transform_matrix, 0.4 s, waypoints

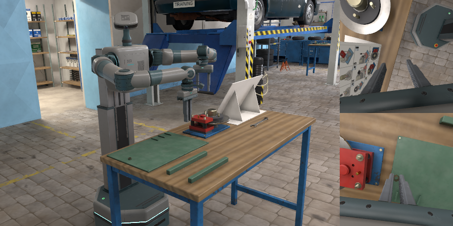R 632 -92 112, -1 0 -100, 5 -100 0, 16. L 443 317 190, 0 0 -100, -92 -40 0, 60. Base. Camera 1704 -1426 621, -65 72 -27, 75 66 -3
right matrix: 0.999 0.046 -0.008 0.632 0.046 -0.999 -0.002 -0.092 -0.008 0.002 -1.000 0.112; gripper: 0.016
left matrix: 0.397 -0.918 0.003 0.443 -0.918 -0.397 0.002 0.317 -0.001 -0.004 -1.000 0.190; gripper: 0.060
base: 0.000 0.000 0.000

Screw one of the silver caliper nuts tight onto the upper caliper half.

right matrix: 0.956 0.294 0.003 0.663 0.294 -0.956 -0.002 0.004 0.002 0.003 -1.000 0.141; gripper: 0.009
left matrix: 0.396 -0.918 0.004 0.443 -0.918 -0.396 0.001 0.318 0.001 -0.004 -1.000 0.190
